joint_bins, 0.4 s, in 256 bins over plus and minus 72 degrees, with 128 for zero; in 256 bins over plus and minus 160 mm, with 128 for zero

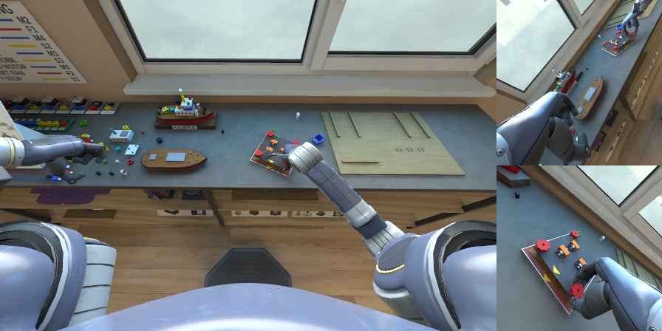R joints 53 34 -86 106 7 -81 49, 482 -152 46, 1 0 -100, 99 -14 1, 22, tips 14 28 124, 24 64 125, 7 66 125, -10 43 56, -22 41 51. L joints 102 64 -59 106 92 -94 -31, 344 421 232, 0 -1 -100, -88 48 0, 21, tips 17 -22 107, 17 -72 108, 6 -43 74, -10 -40 66, -21 -39 60. Torso joints 565. Base. Head 0 57. Camera 102 1 632, 54 0 -84, 0 -100 0

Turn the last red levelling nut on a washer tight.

134 132 125 129 137 135 118 53 122 111 133 130 136 130 128 136 131 128 128 128 128 128 128 128 128 128 128 128 128 128 55 128 128 128 128 128 128 128 128 128 128 128 128 128 128 128 128 128 128 128 128 128
